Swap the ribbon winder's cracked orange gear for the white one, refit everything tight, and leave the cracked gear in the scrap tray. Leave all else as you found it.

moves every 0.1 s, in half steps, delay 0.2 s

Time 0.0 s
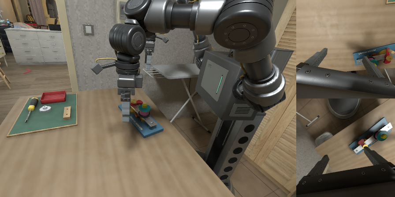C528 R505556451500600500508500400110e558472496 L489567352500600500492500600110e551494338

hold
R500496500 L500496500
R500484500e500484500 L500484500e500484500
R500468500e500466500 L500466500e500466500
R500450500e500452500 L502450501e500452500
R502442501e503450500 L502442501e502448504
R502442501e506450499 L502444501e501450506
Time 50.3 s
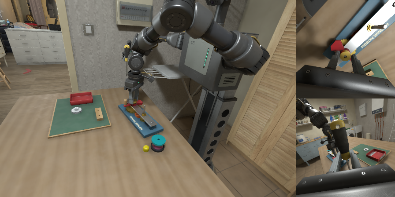C528 R471559488486506401401501514026e516529605 L490597421500600499437499422038e524491383

L501500498500618500500e501500498
L500500500502622501500e500500500
L502500501500620500500e501500496
L500500500500620500500e500500500
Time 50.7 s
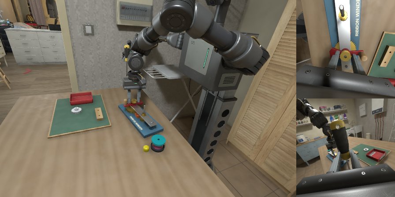C528 R471559488486506401401501514026e516529605 L490598421500600500400500491038e524491383

L501500498500594500500e498506496
L501500498500554500500
hold
hold
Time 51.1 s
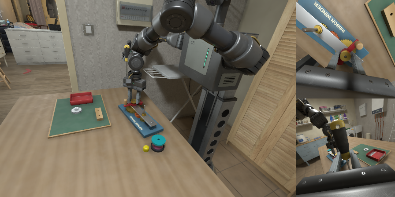C528 R471559488486506401401501514026e516529605 L490598421500600500414500551038e524491382

L500498500500500500462
hold
hold
hold
hold
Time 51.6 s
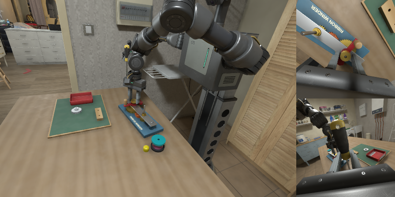C528 R471559488486506401401501514026e516529605 L490597421500600500415500552032e524491383

hold
L500500500500474500500
L500500500500432500500
L500500500500396500500
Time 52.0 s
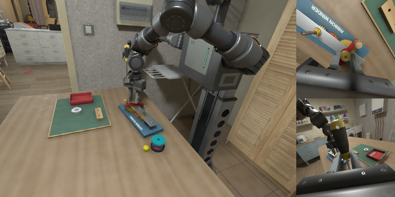C528 R471559488486506401401501514026e516529605 L490597421500600500412500548030e524492382

L500500500500382500500
L500500500500380500500
L499500502500378500500
L499500502500380500500
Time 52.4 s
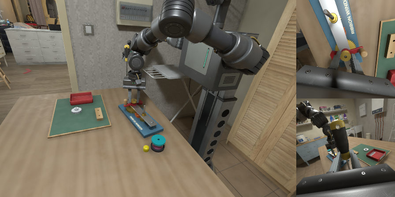C528 R471559488486506401401501514026e516529605 L490597421500600500403500477030e523496379

L497500500500380500500
L498500499500380500500e497520490
L498500499500380500500
L498500499500380500500
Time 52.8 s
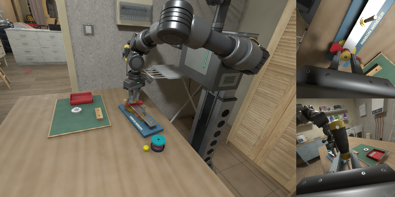C528 R471559488486506401401501514026e516529605 L490597421500600500451500413030e522502376

L498500499499378502500
L498500499499378502500e498512496
L498500499500378500500e500500500
L498500499500380500500
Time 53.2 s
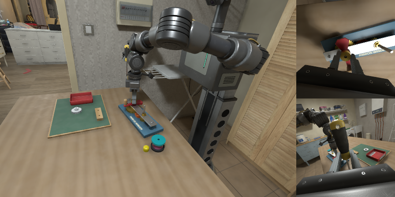C528 R471559488486506401401501514026e516529605 L490597421500600500529500404030e521506374

L498500499500380500500e500500500
L498500499500380500500e500500500
L498500499498378499500e500496503
L500500497498378499500e499498504
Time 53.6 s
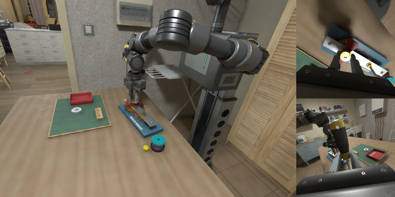C528 R471559488486506401401501514026e516529605 L490597421500600501589500455030e522506374

L500500497498378499500
L500500497498378499500e500494503
L501500498500380500500
L501500498500378500500e500496503
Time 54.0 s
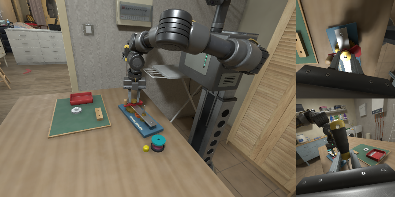C528 R471559488486506401401501514026e516529605 L490597421500600500594500534030e521506374

L501500498500380500500e500496503
L501500498500380500500
L501500498500380500500
L501500498500404500500e497516498
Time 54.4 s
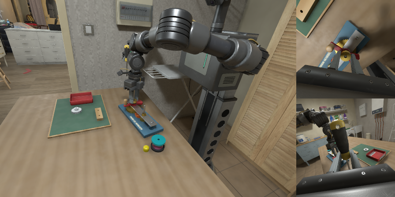C528 R471559488486506401401501514026e516529605 L490597421500600500539500592030e522506374

L500500500500446500500
hold
hold
hold
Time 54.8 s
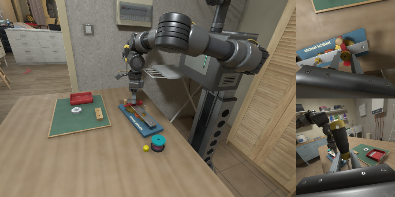C528 R471559488486506401401501514026e516529605 L490597421500600500496500600030e521508373

L501500498500500500510
L501500498500500500507
hold
hold
L500500500500526500500
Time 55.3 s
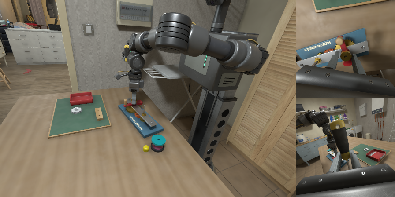C528 R471559488486506401401501514026e516529605 L490597421500600500496500600040e521508373

L500500500500568500500
L500500500500604500500
L500500500500618500500e504472512
L500498500500624500500
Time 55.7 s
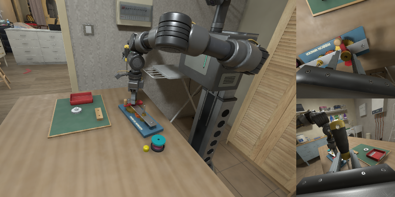C528 R471559488486506401401501514026e516529605 L490597421500600500524500597037e521507373

L500498500500624500500
L500500500500622500500
L501500498500622500500e504472515
L500500500500624500500
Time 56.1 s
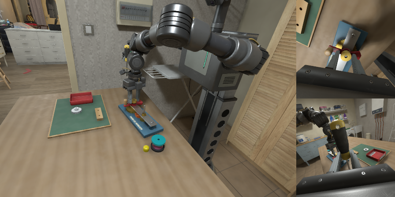C528 R471559488486506401401501514026e516529605 L490597421500600500587500549037e522502376

L501498498500622500500
L502500501500624500500
L500500500500622500500e504472518
L500500500500622500500
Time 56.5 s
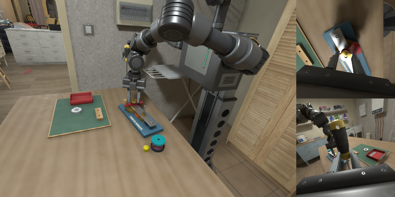C528 R471559488486506401401501514026e516529605 L490597421500600500595500469037e523497378

L500498500500622500500
L500498500502622501500e507474522
L500500500502622501500e505486511
L500500500500622500500
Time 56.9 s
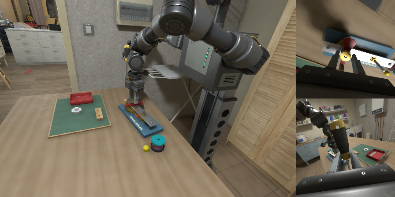C528 R471559488486506401401501514026e516529605 L490597421500600500542500409037e524491383

L500500500500622500500e498504499
L500498500500622500500
L500500500500624500500e500504493
L500500500500622500500
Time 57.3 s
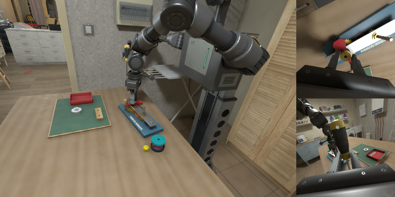C528 R471559488486506401401501514026e516529605 L490597421500600500462500408037e524490383

L500500500500620500500e499504494
L500498500500622500500
L503500500500622500500e499504494
L503500500500624500500
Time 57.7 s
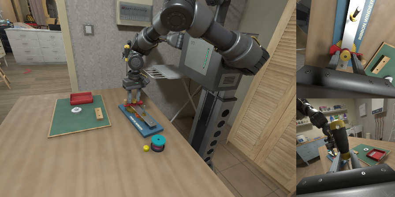C528 R471559488486506401401501514026e516529605 L490597421500600500406500465037e524490384

L503500500501622498500e499504494
L500500500500622500500
L500500500500622500500
L501500498500598500500
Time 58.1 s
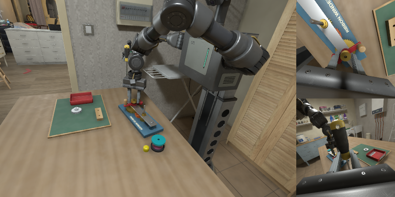C528 R471559488486506401401501514026e516529605 L490597421500600500411500545037e524490383

L501498498500554500500
L500500500500518500500
hold
L500500500500500500462
